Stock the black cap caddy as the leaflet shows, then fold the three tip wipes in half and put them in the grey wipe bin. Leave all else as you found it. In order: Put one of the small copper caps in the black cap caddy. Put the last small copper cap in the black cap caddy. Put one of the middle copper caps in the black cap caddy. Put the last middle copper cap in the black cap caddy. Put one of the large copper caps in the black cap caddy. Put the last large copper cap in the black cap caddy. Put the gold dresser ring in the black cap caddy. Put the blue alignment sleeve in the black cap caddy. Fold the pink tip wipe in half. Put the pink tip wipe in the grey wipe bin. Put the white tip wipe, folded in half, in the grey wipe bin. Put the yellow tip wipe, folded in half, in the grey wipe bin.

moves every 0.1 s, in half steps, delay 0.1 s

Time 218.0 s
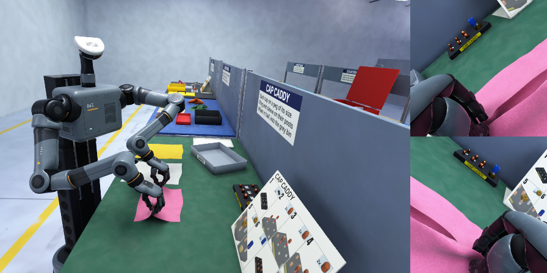C519 R455648461500600501600500506002t518540622i524557624m506558624r487553621e347628467 L453648509500600500400500493000t518462622i524446624m506445623r486457557e462565584

Lt501485494
Li499512496m500506497
hold
Lt501484494
Lm500506497
R500496500 L500496500
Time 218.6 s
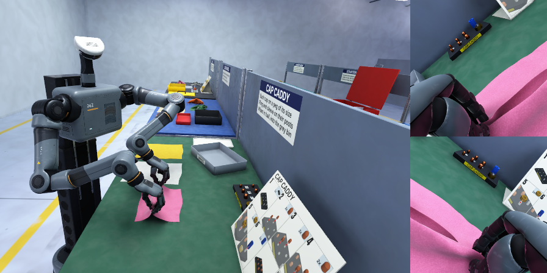C519 R455647461500600501600500506002t518540622i524557624m506558624r487553621e347628467 L453647509500600500400500493000t518462623i524446625m506446623r486457557e462565584

R500492500 L500492500
R500482500 L501482501
R503470500 L501470501
R503460500 L503460500
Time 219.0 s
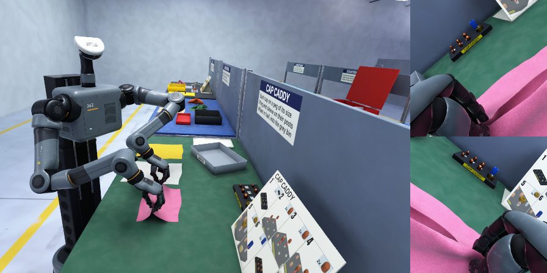C519 R455644461500600501600500506002t518540622i524557624m506558624r487553621e348627466 L453644509500600500400500493000t518462623i524446625m506446623r486457557e462564585

R504454501 L506454500e504470510
R507452501499498501500 L507452501e503466511
R510450501 L508452500
R510450501 L510452501
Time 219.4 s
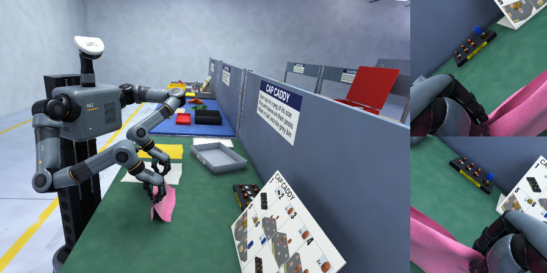C519 R456634461499600500600501507002t518540622i524557624m506558624r487553621e352625464 L454634509500600500400500493000t518462623i524446625m506446623r486457557e463558587

R511452500 L513452501
R514454500 L514452500
R516454501 L517454500
R520456503 L518456501
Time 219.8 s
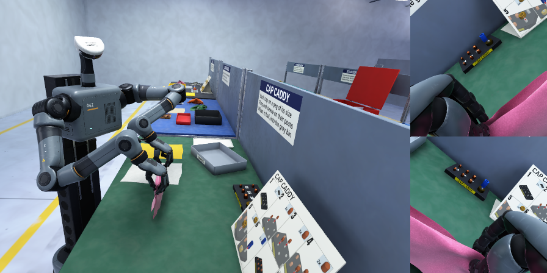C519 R459623461499600500600501507002t518540622i524557624m506558624r487553621e358622461 L457623510500600500400500493000t518462623i524446625m506446623r486457557e463553591

R524456501 L523456503e499472518
R527458501 L527458501499500501500e496470516
R528460503 L530460501e496476516
R525462503 L528464503e497482517
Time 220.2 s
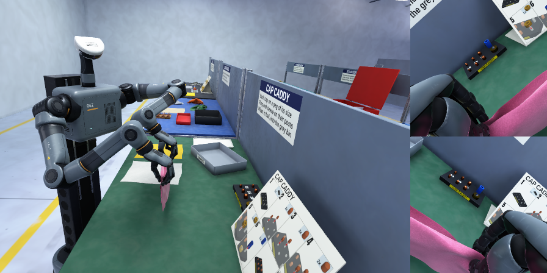C519 R464614461499600500600501507002t518540622i524557624m506558624r487553621e367617460 L462614510499600500400499493000t518462623i524446625m506446623r486457557e462547594

R525468503499500499500 L524466501e499488516
R520476500 L518476501
R511484500 L513486501
R506492500 L507492501
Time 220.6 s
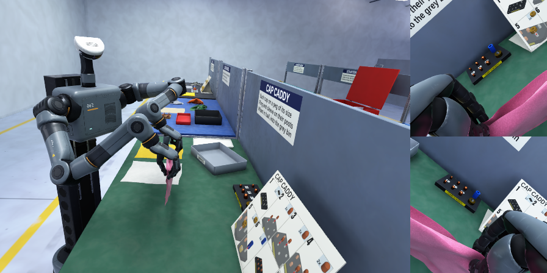C519 R469607462500600499600500507002t518540622i524557624m506558624r487553621e374613459 L467608510499600500400499493000t518462623i524446625m506446623r486457557e462544597

L503496500
hold
hold
hold
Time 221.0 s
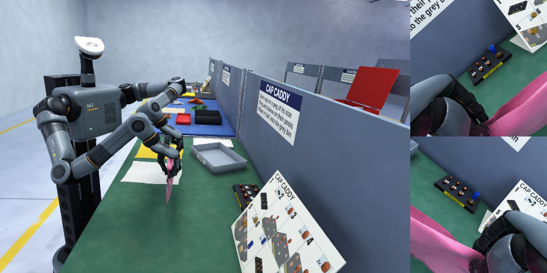C519 R470607462500600499600500507002t518540622i524557624m506558624r487553621e375612459 L468607510499600500400499493000t518462623i524446625m506446623r486457557e462544598

hold
hold
hold
hold
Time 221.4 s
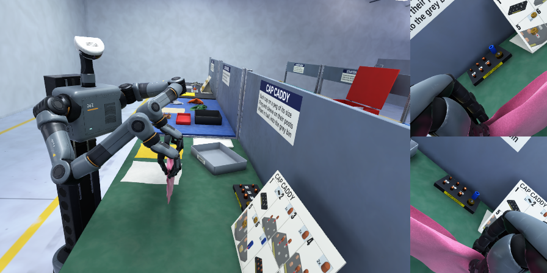C519 R470607462500600499600500507002t518540622i524557624m506558624r487553621e375612459 L468607510499600500400499493000t518462623i524446625m506446623r486457557e462544598

hold
hold
hold
hold
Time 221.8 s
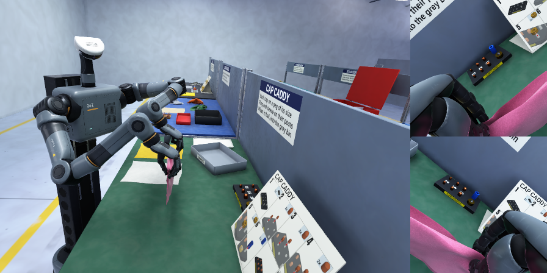C519 R470607462500600499600500507002t518540622i524557624m506558624r487553621e375612459 L468607510499600500400499493000t518462623i524446625m506446623r486457557e462544598

hold
hold
hold
hold
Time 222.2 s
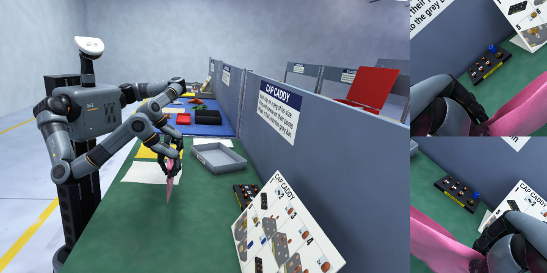C519 R470607462500600499600500507002t518540622i524557624m506558624r487553621e375612459 L468607510499600500400499493000t518462623i524446625m506446623r486457557e462544598

hold
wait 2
B500500501
B501500506
B503500517
